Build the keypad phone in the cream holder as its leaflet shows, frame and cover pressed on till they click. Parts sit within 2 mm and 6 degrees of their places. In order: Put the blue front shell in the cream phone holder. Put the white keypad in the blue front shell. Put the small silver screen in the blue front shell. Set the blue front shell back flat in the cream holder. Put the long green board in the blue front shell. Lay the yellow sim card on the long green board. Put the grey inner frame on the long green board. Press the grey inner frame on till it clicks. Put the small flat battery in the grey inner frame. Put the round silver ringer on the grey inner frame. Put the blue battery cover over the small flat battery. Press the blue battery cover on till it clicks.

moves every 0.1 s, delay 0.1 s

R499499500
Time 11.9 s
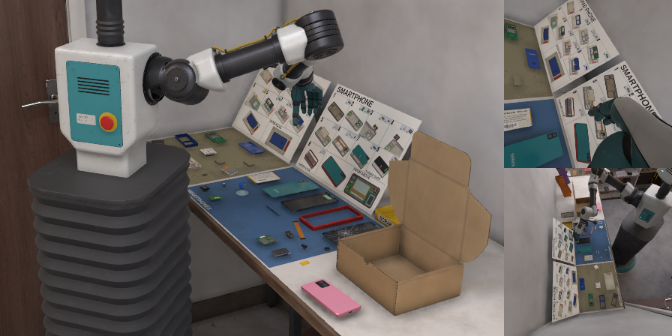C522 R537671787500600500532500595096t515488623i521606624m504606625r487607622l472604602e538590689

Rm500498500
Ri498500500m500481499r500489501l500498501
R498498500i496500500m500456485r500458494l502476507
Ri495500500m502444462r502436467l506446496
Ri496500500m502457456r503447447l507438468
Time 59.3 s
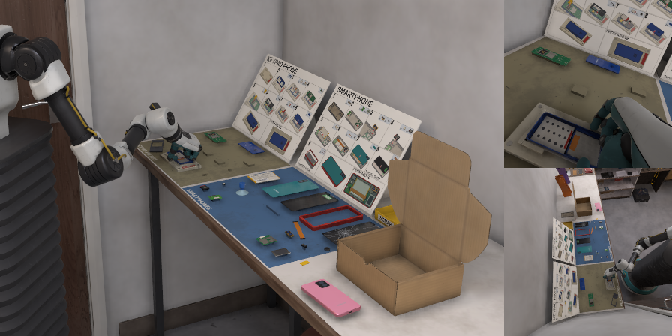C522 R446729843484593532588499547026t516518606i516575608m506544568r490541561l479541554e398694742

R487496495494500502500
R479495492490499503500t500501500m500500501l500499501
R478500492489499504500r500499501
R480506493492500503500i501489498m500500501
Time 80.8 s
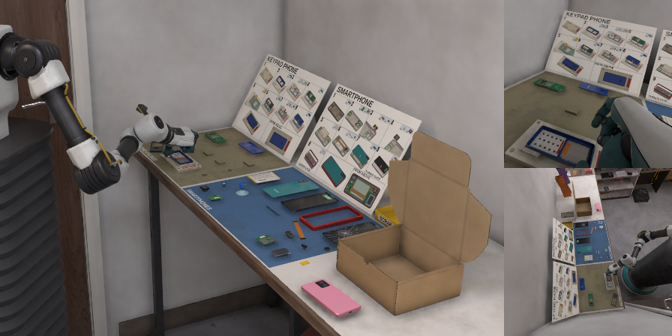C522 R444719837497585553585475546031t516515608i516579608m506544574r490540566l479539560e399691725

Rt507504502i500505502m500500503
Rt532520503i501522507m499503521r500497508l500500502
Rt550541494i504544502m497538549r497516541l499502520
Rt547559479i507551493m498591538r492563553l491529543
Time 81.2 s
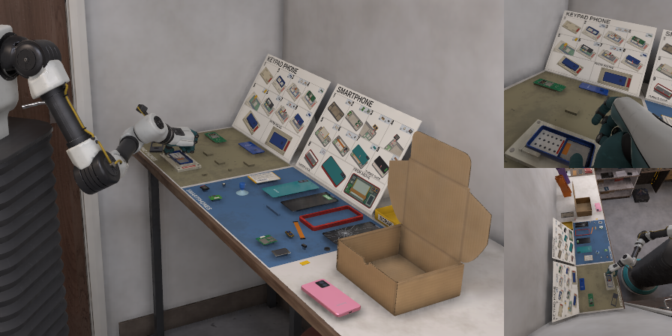C522 R444719838497585553585475546028t545531612i516601615m505547598r490538578l479538564e399692725

Rt520565467i508542483m499601510r493597529l479571532
Rt492554469i508519489m501572484r495592492l482578508
Rt488530480i505507493m501526483l486556485
Rt490511494i500495505m500502497r500517486l498522486
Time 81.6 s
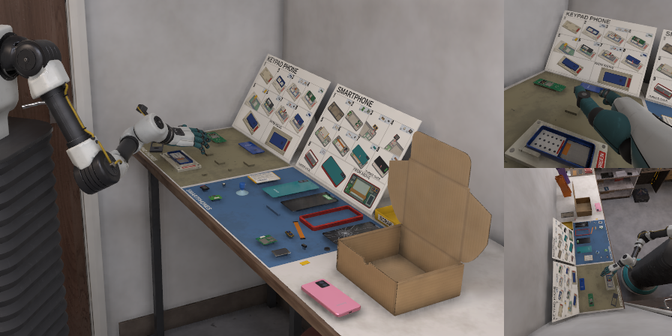C522 R444719838497585553585475546029t563600575i526640601m504647609r483641602l460615593e399692725

Rt496492507i493472521m499471515r500489508l500503498
Rt491476514i490439528m500420509r502445521l505472515
Rt479463512i493424520m502404477r506407497l513432506
Rt468455500i498435505m502427455r507413458l517424476
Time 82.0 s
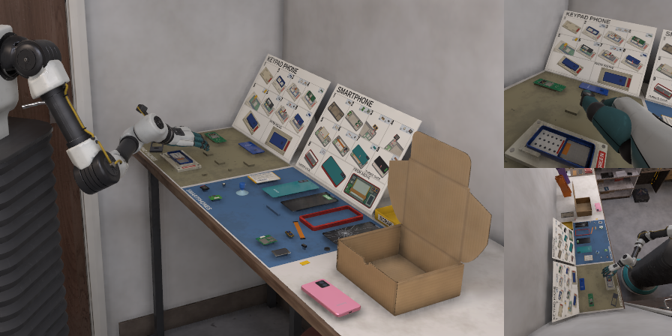C522 R444719838497585552585475546000t551581588i516587628m504573619r486590619l466591603e399692725

Rt473465494i501463497m502471459l512447459
Rt482477495i501484497l507482468
Rt492491497i500496499m500499494l503498488
Rt497498498i500496499m500500496r500500495l501500495
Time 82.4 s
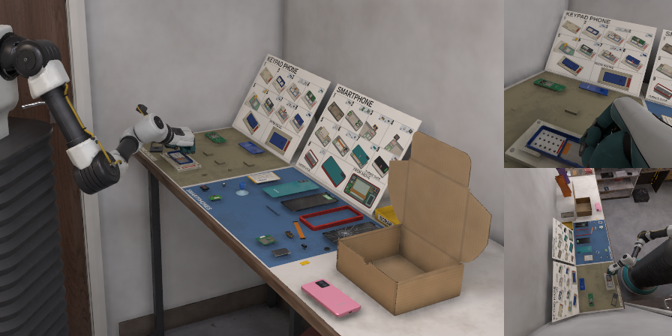C522 R444719838497585553585475546000t524546583i517551626m506543578r490539570l477538564e399692725

R497500505499501496500t499499499i500497499r500501496l500501496
R494502511498502491500t499499499
R490503516497503485500
R489504519496503483500t498499499
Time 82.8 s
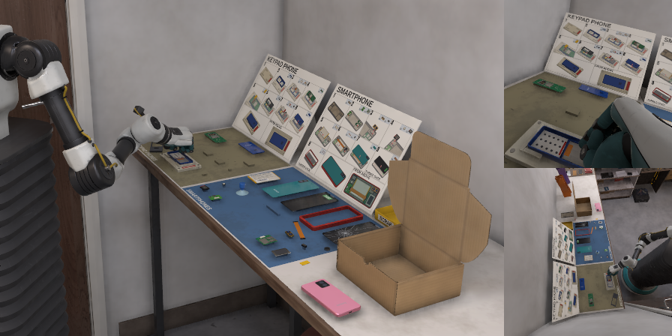C522 R443720841507586551583467545000t522545581i517548625m506544575r490540566l477539560e391696730

R488505521496503482500
R489505521496503482500
R489506520496503481500
R489507519497503482500
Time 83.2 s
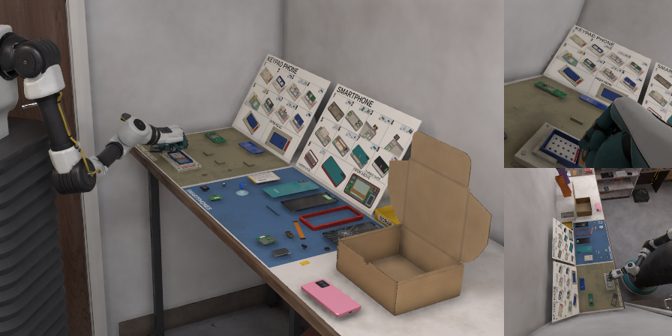C522 R439723849533583545574448543000t521544580i517548625m506544575r490540566l477539560e377701742

R491509514498502487500
R494510507499501493500
R498509502
R499507500
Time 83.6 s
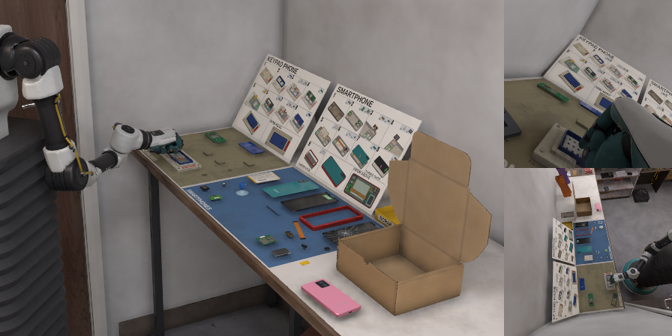C522 R438726852541581543569442543000t521544580i517548625m506544575r490540566l477539560e373702746

hold
hold
R500500500
R502500501
R503500501i500499500
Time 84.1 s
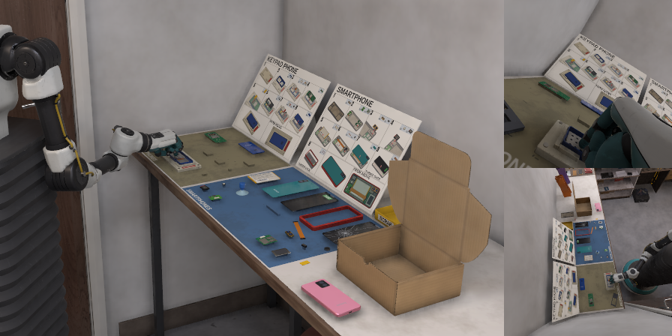C522 R438727852541580543569442543000t521544580i517548625m506544575r490540566l477539560e374702746

R503500501
R502499501
hold
hold
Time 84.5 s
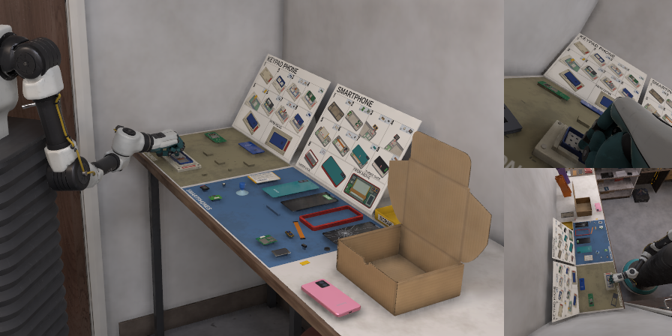C522 R439727852541581543569442543000t521544580i517546624m506544575r490540566l477539560e375702746

R500492499500500502500i500502501
R501485497501499505500
R502482493502498510500
R503485490503498514500
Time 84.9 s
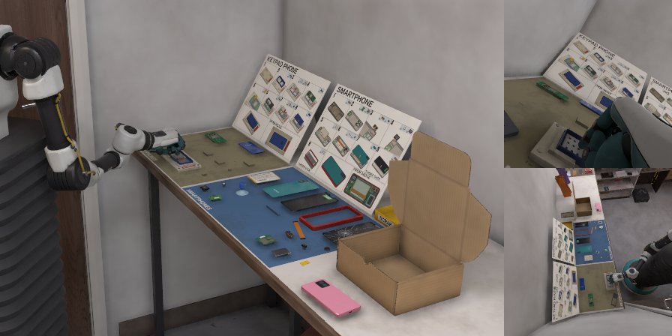C522 R440724851535583544572446543000t521544580i518548625m506544575r490540566l477539560e376702745

R503488488504497516500
R503489488504497517500
R503490488503497518500
R503490489503497517500
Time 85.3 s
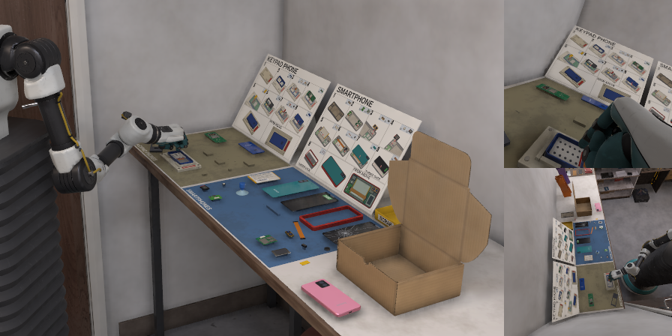C522 R441720847513586550581462544000t521544580i518548625m506544575r490540566l477539560e384700738

R503491490503497515500
R502493492502497513500
R501495495
R499497498
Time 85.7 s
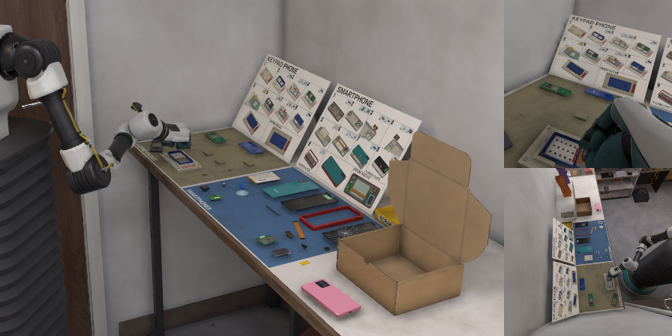C522 R441718844497585552585475546000t521544580i518548625m506544575r490540566l477539560e394696732

hold
R499498501500500500500
hold
hold
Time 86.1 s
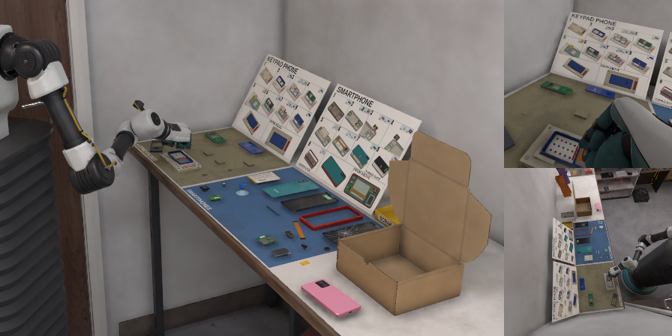C522 R441718843496585552585475546000t521544580i518548625m506544575r490540566l477539560e394695732

Rt500501502i499503501
Rt500498518i498517504
Rt497481538i497537503
Rt495458541i498547500l501500500
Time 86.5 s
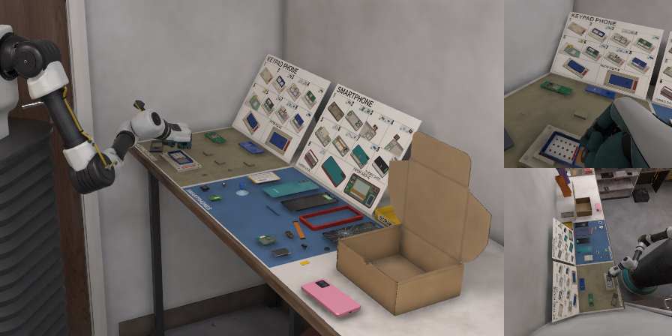C522 R441718843496585552585475546005t519537607i515570629m506544575r490540566l477539560e394695732

Rt495448526i500542496
Rt497462508i500528495
Rt499480498
Rt500492498
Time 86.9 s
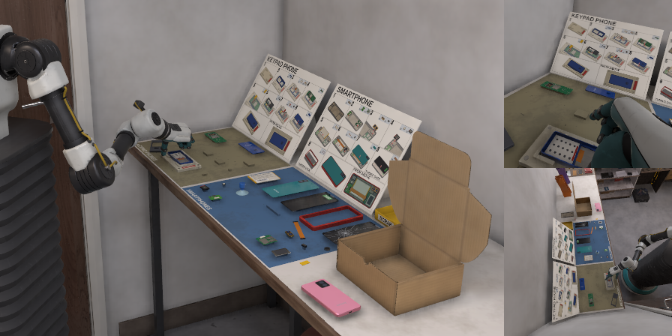C522 R441718843496585552585475546067t515492624i515604624m506544575r490540566l478539560e394695732

hold
hold
hold
B501499500
B507493500
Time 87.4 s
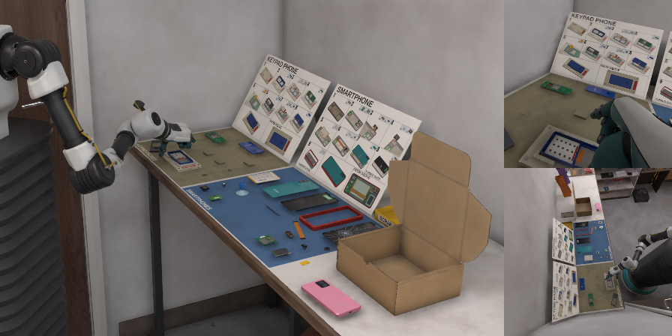C522 R441718843496585552585475546071t515487623i515604624m506544575r490540566l478539560e394695732

B517482499
B526472499
R504503504500500501500 B531467499
R503502503 B528469499
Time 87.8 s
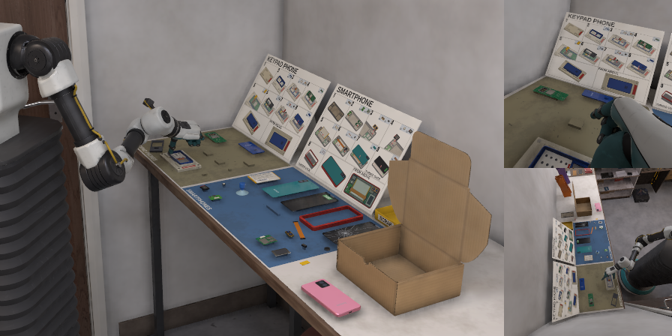C522 R454718850497585552585475546071t515487623i515604624m506544575r490540566l478539560e407695739

B520478499
B509490499
hold
hold
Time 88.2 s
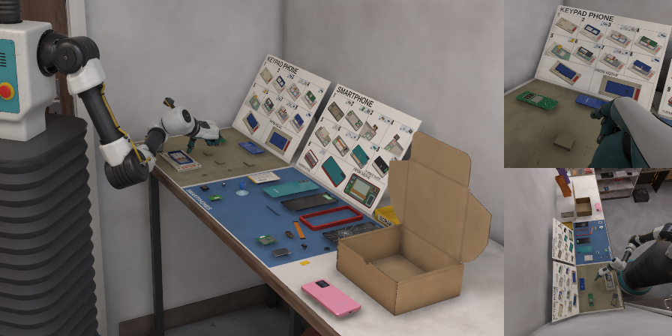C522 R461718853496585552586476546071t515487623i515604624m506544575r490540566l478539560e413696741

hold
hold
hold
hold
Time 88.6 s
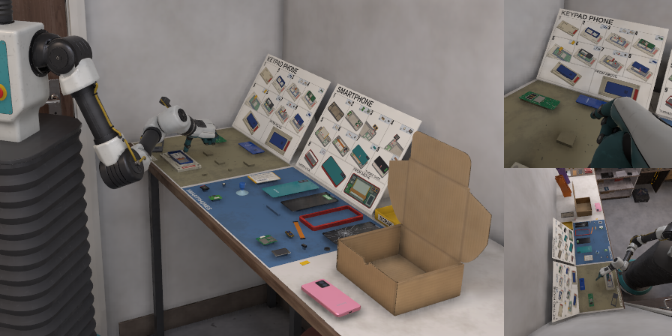C522 R461718853496585552586476546071t515487623i515604624m506544575r490540566l478539560e413695741

hold
hold
hold
hold
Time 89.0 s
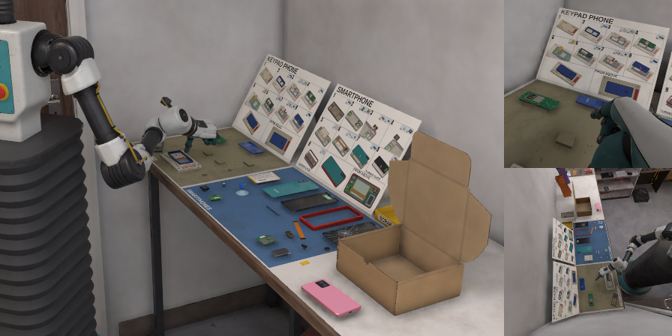C522 R461717853497585552586475546071t515487623i515604624m506544575r490540566l478539560e413695742

R502500510500501499500t500507501i500493501
R505501521501502499500t500512501i500488501
R507502535502502498500t500514501i500488501
R508502544502503498500t500512498i500493499
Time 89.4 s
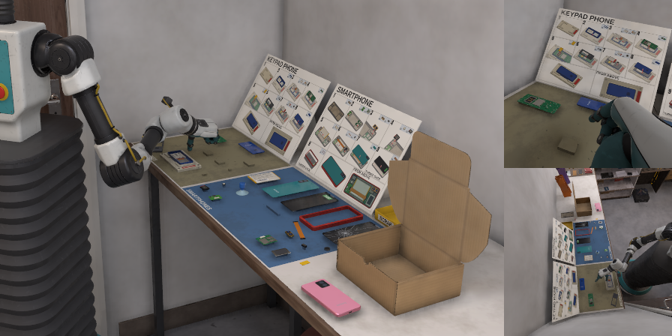C522 R463718860498584554586474544054t515498624i515592626m506544575r490540566l478539560e410697750

R509503549502504497500t500511491i500492490
R510502551503504497500t500513483i500490485
R511503548503504497500t501510486i501490485
R510502544503504497500t500507499i501494498m500500498r500500499l501500499
